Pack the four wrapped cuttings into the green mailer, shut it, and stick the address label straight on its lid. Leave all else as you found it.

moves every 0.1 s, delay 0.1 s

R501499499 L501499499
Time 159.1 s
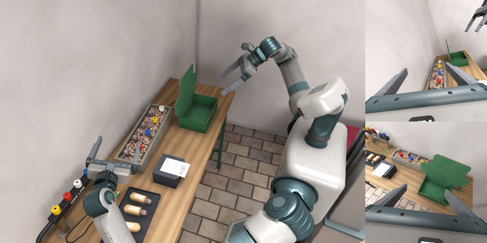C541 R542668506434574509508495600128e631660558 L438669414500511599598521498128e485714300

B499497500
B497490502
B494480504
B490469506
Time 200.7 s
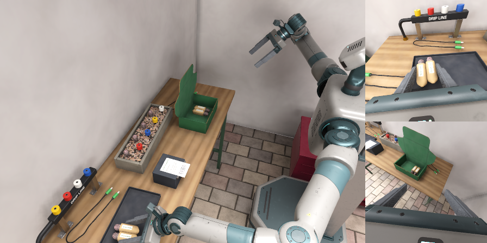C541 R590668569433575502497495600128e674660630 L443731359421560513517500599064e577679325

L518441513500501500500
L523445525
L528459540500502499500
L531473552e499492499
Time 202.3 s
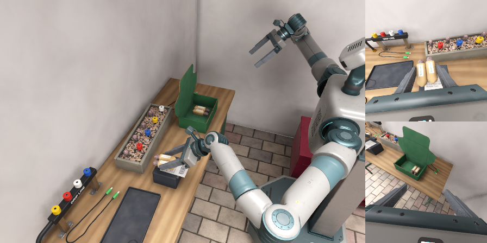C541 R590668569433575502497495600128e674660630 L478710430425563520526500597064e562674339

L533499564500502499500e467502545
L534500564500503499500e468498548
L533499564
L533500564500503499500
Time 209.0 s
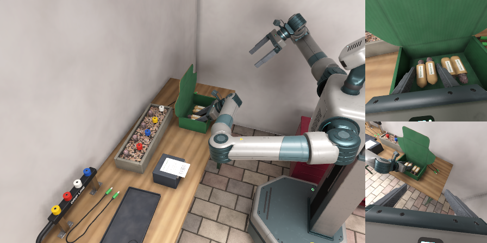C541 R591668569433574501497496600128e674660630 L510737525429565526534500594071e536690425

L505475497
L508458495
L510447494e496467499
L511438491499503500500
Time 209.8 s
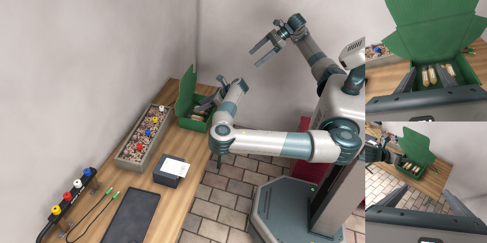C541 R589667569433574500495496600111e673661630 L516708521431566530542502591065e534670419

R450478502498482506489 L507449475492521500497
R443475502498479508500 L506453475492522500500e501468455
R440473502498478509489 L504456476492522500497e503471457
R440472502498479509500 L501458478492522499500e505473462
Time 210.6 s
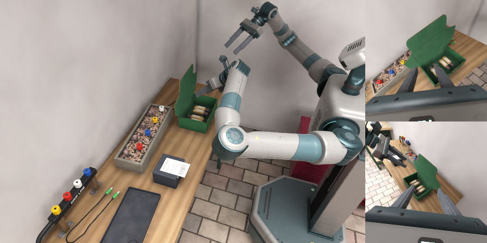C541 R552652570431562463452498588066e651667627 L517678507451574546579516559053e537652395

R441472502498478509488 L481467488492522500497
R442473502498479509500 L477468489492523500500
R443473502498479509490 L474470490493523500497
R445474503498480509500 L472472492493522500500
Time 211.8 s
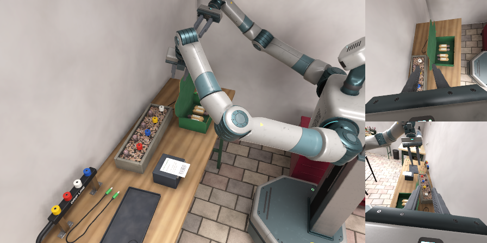C541 R511633571450545426415490551038e610654602 L489651498490588547597520484041e540636412

L491493497498506501497
hold
hold
hold
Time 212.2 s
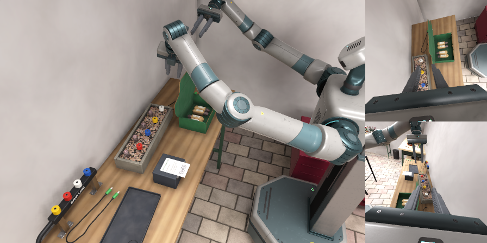C541 R511633571450545426415490551038e610654602 L485648498493589546595520476038e541634416

hold
hold
hold
hold
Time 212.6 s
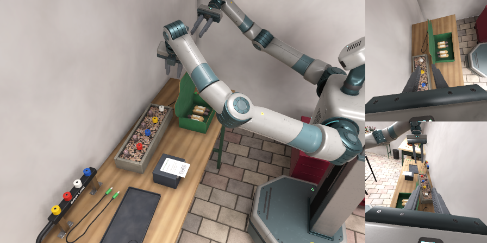C541 R511633571450545426415490551038e610654602 L485648498493589545595520476038e541634416

L501499499
hold
R502498497 L501499499
hold
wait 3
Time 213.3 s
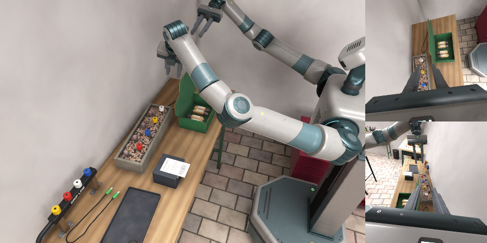C541 R512633570450546426415490551038e610654602 L485648498493589545595520476038e541634416

R502501499 L501501499
R502507499e499506499 L501507499e500508504
R502515499e499515499 L501516499e500516503
R501525499e499524499 L501526499e499525502
R500529499e498528499 L501530499e499529501
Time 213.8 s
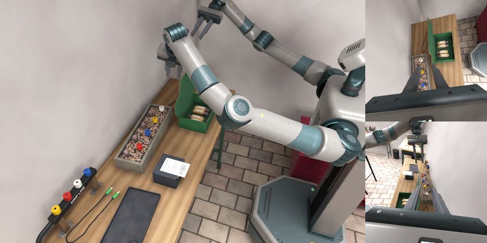C541 R512637570450546426415490551038e611659603 L485653498493589545595520476038e541638416

R500530499e498529499 L501530499e499530501
R501527498e498527499 L501527499e499529503
R502523498e498524498 L502523499e500526504
R502522498e497523497 L502522498e501525505
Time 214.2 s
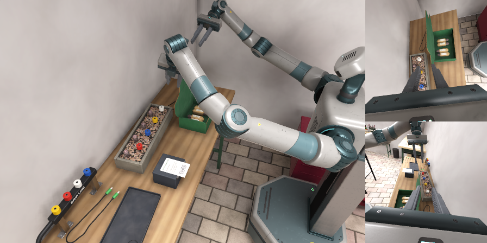C541 R512647570450545426415490551038e611668603 L485663498493589545595520476038e541647415

R502524499e497525497 L502524499e501526505
R501526499e497526497 L501526499e501528505
R501525499e497526497 L501526499e501527505
R501520499e496521495 L501520499e502524508
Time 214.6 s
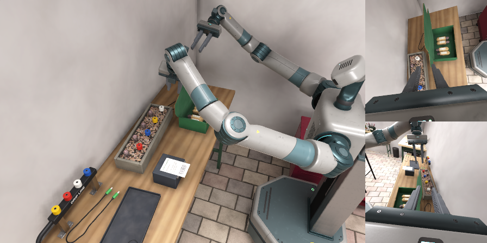C541 R512656570450545426415490551038e611677603 L485671498493589545595520476038e541656415

R501512499e496514495 L501512499e502516507
hold
hold
R502499498
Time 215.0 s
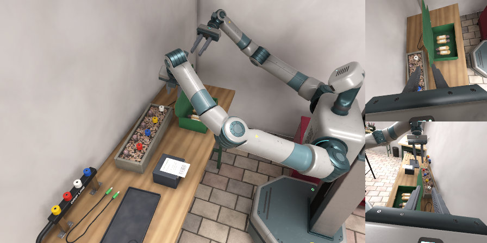C541 R512659570450545426415490551038e611680602 L485674498493589546595520476038e541660416

hold
hold
hold
R506508500
R509517500500501500500 L502501499
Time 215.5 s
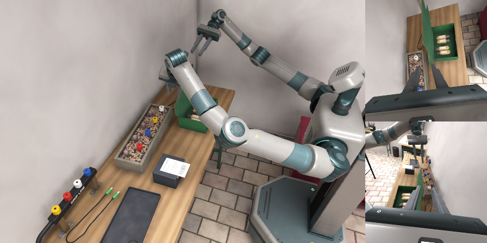C541 R512659570450546426415489551038e611681603 L485674498493589545595520476038e541660416

R509531499 L501510501499501500500
R504538496500499499500 L501521505499502499500
R492536488499496497500 L500535508498503497500
R481528481499493496496 L501543510497504494497
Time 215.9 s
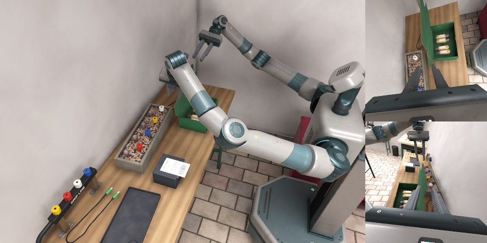C541 R514670570451546426415490551038e614690607 L485680499494589544595519474038e540663416

R478521474498490495500 L503544511496505491500
R481517471498488495500 L505541512495505489500
R488515472498489495500 L506535512495505489500
R492512476498490495500 L507528511496505490500
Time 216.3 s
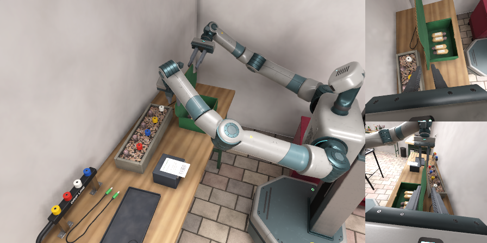C541 R507677561463547420409497540034e604688597 L486694504507591540595506468035e539668425

R496507484 L505518507
L504509503499502497497
hold
R501499498501500500466 L502499499499500500467
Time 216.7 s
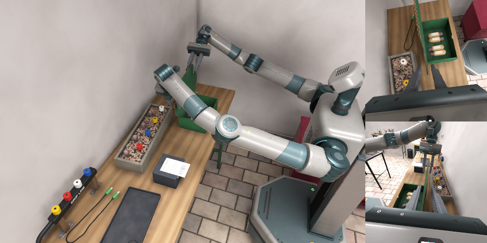C541 R506679557469547417406500535034e600687593 L486699506514591538594500465032e540670432

hold
hold
R501500499500500500500
hold
hold
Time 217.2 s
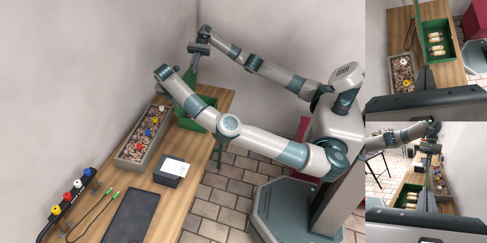C541 R506679557469547418406500535002e600686592 L486699506514591538594500465002e540669433

hold
hold
L502500498
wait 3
R502500499502500506500
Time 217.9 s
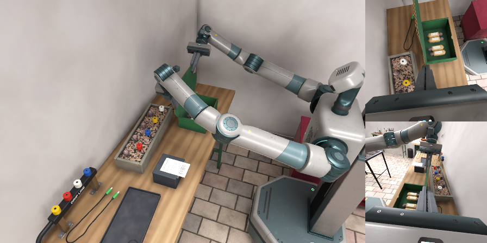C541 R506679557469547418406500535002e600686592 L486699506514591538594500465002e540670432

R504500499505500511500
R505500498507500517500
R506501498508500520500
R506501498509500522500
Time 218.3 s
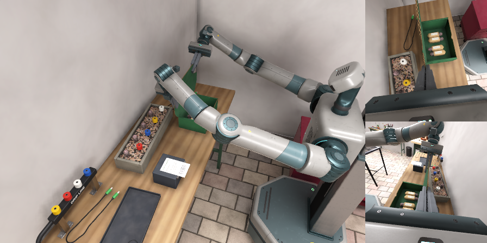C541 R506679557463547420407487535002e604692598 L486699506514591538594500465002e540670432

R506501498509500523500 L502499499500500500500
R506502498510500523500
R506502497510500523500
R506502497510500523500
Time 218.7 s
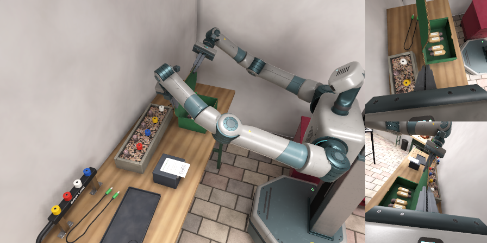C541 R508680556452543424414461533002e611701605 L486699506513592538594501465002e540669432

R506503497510500523500
R505503498510499523500
R505503498510499523500
R504504498510499523500
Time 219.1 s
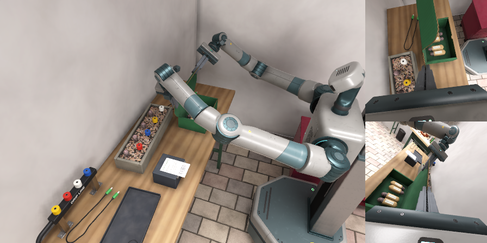C541 R510681555441537428427437527002e617709609 L486699506513592538594501465002e540670432

R504504498510500523500
R504504498510500523500
R504504498510500522500
R504505498510500522500
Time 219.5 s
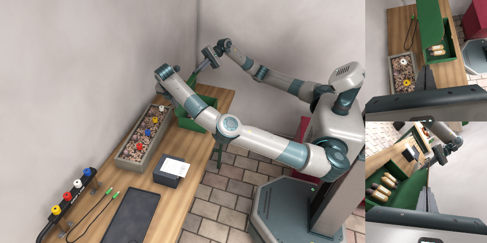C541 R511682555433527431446418520002e622718611 L486699506513592538594501465002e540669432

R503505498510500522500
R503505498510500522500
R503505499510499522500
R502505499510499522500
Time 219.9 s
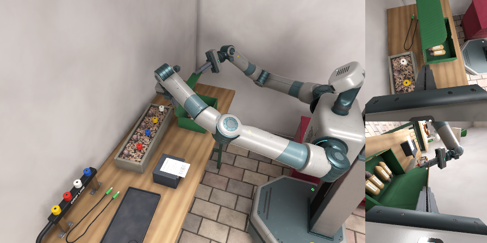C541 R512684555427516433469406512002e626727612 L486699506513592538594501465002e540670432

R502505499510500523500
R501505499510500523500
R501505499510500522500
R501505499510500522500
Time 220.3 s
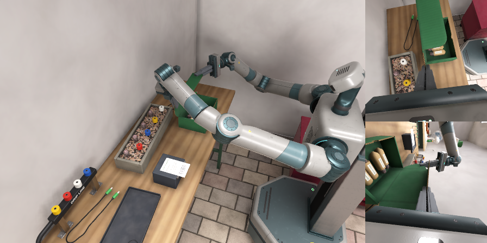C541 R512686555425503434495400502002e629737609 L486699506513592538594501465002e540670432

R501505499510500522500
R500505499510500522500
R500505499510500522500
R499505499509500520500
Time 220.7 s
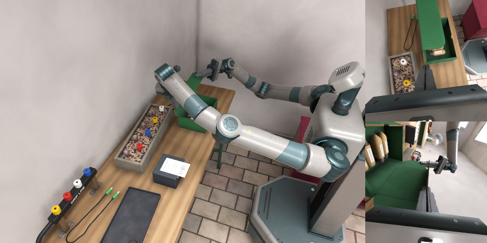C541 R512688555426490434520402492002e629747604 L486699506513592538594501465002e540670432

R500503499507500516500
R501501499503500505500
R502498499498500494500 L502499498
R502496498494500485500
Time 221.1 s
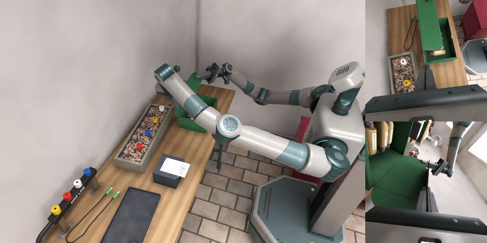C541 R511689555428482433534407487002e628751601 L486699506513592538594501465002e540670432

R502495498492500481511
R502494498492500479500
R502494499491500478511
R502493500491500478500
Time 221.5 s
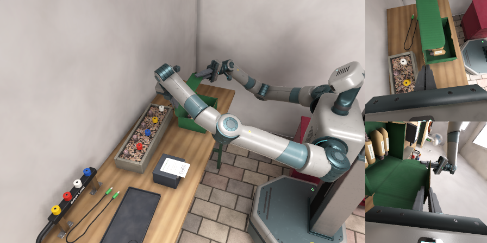C541 R512687555425493434513401495025e629742607 L486699506513592538594501465002e540670432

R502493500491500478511
R503492502491500478500
R504492503491500477506
R507491506490500477500
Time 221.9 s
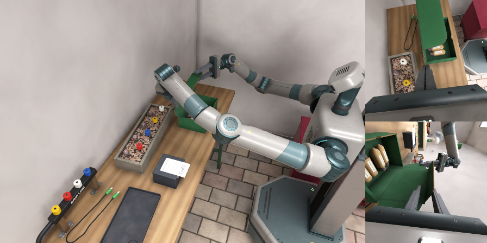C541 R512685555425506434487401505042e629732611 L486699506514592538594500465002e540670432

R510490508490500478500
R513488511490500478500
R515486515491500478500
R518484520491500478500
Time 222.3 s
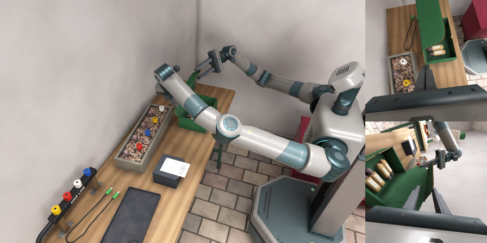C541 R515682558429519432462409515042e628721614 L486699506514592538594500465002e540669432

R520483523492500478500
R515488522495503478500
R508494519499506478500
R500502515503509478500
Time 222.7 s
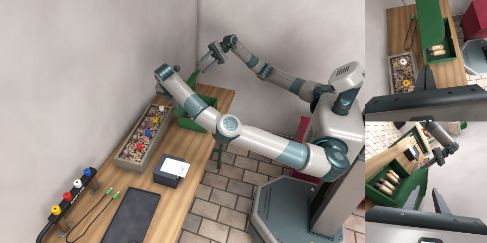C541 R520678566434532432440423522042e629710617 L487699506514592538594500465002e540669432

R496505513505511479500
R495506512506511479500
R495507512506512479500
R495507512506512479500
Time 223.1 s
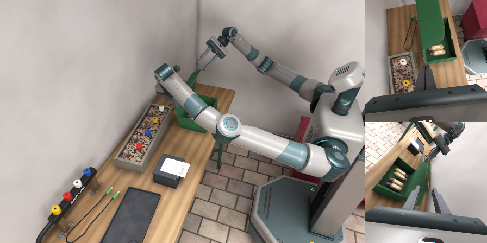C541 R519680571437551441426438525042e625698615 L487699506514592538594500465002e540670432

R495507511506511479497
R496506511507511479497
R496506512507511479500
R497506512507511479500
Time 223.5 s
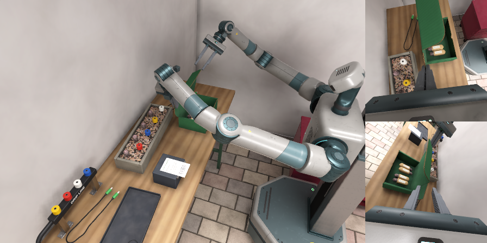C541 R517683575445570453416455531039e619687610 L487699506514592538594500465002e540670432

R497506512506511479500
R497509509506510479500
R496513506505508479494
R496522498502503479500
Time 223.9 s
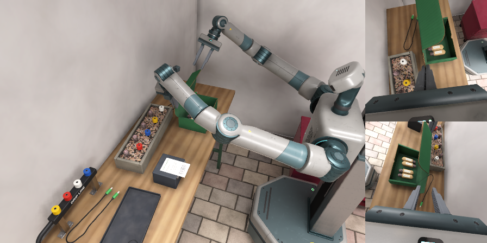C541 R515686579459584465412473539033e611677602 L487699506514592538594500465002e540670432

R495530492499499480497
R495533488496496483500
R495530488496495486500
R498520491497496491500
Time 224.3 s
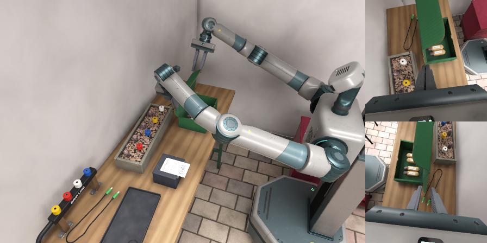C541 R513695577479591464408494538030e601674590 L486699506514592538594500465002e540669432

hold
R501502497
R502499499500500500470
hold
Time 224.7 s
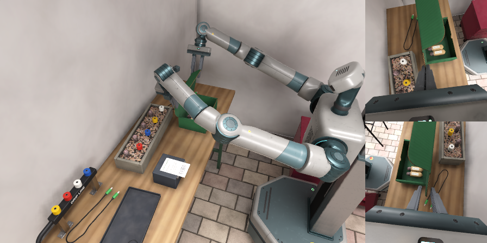C541 R512699576486591462406500535029e598673586 L486699506514592538594500465002e540669432

hold
hold
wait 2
R504499497501506502500 L504499498501494501500
R507499496501512503500 L507499496501488502500
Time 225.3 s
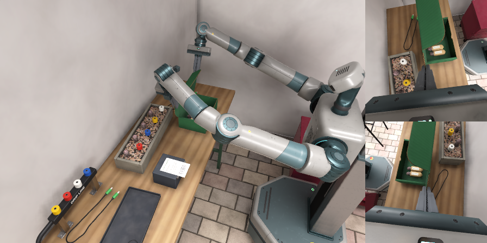C541 R512699576486591462406500535002e598674587 L486699506514592538594500465002e540670431

R510499494501518504500 L511500495502482504500
R512500493501521505500 L513500495503479504500
R512500492501522505500 L514500496503478504500
R512500492500523505500 L515500496504477503500
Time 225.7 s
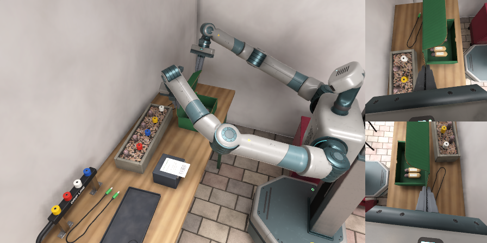C541 R515699574475591467415495553002e608681600 L489699505502591541599505484002e537674415

R511501492500523505500 L515501497504477503500
R511501491500524505500 L515501498505477503500
R511501490499524506500 L514501499505477503500
R510501490499523506500 L514501499505477503500
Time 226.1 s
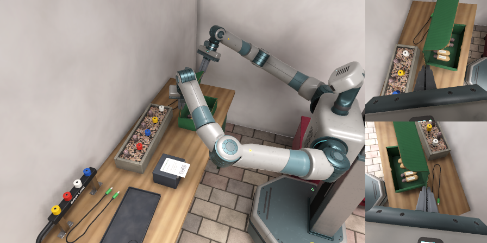C541 R519700572461589476433490573002e616685607 L494700504486589543599510511002e537675404

R509501490499523506500 L513501500505477503500
R508502490498523505500 L513502500506477502500
R508502490498523505500 L513502501506477502500
R507503489498523506500 L513503501506477502500
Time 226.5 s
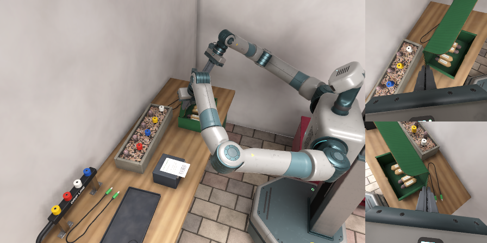C541 R522700569450586487456488589002e620687611 L498700504471586542592513538002e537675399

R507502489498522506500 L512503502506478502500
R506502489498522506500 L512503502507478502500
R505502489497522506500 L511503503507478502500
R505503489497523506500 L511503503507477502500
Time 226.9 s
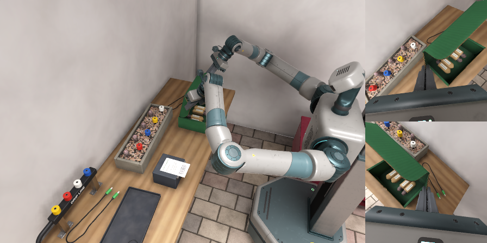C541 R524701566442582499481488597002e621688612 L501702505457582539578512561002e538674399

R504503489496523507500 L511502504507478502500
R504503489496522507500 L511502504508478502500
R503503490496522507500 L510503505508478502500
R502502490496522507500 L509503505509478501500
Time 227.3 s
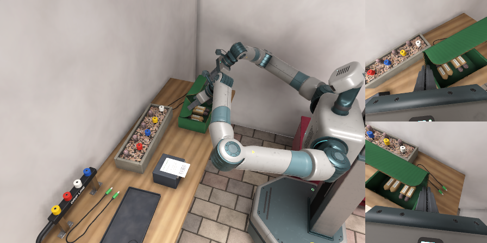C541 R525703563437577511508492599002e619689610 L505703507445577532559509580002e537673404

R502502490496522506500 L508503506509478501500
R502503490496521507500 L508503505509479502500e501498522
R503505490497518509500 L509505503509483505500
R506507491500513512500 L510507501509487508500
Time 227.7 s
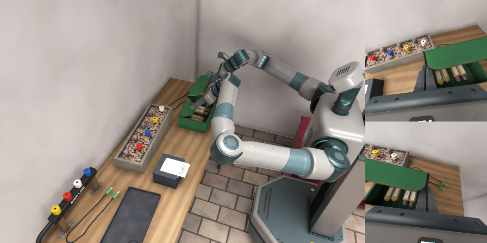C541 R526704560435573523533499594002e614689607 L507704509436573525537501593002e537672411

R509510493503507515500 L511510498509493513500
R510512494506503517500 L512513496509497516500
R511514495508501518500 L512514495508499518500
R511515495508501518500 L511516495508500518500
